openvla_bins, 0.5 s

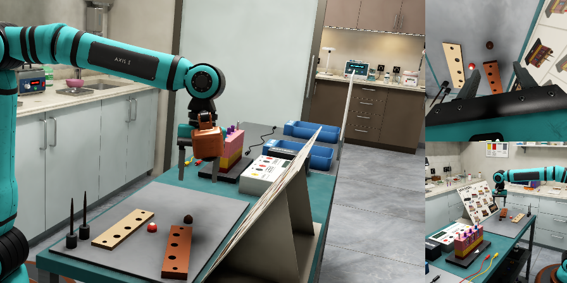R -35 83 1040, -9 99 12, 99 8 7, 68. Camera 480, 10 -96 -25

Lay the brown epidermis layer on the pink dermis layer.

111 167 46 147 135 131 157
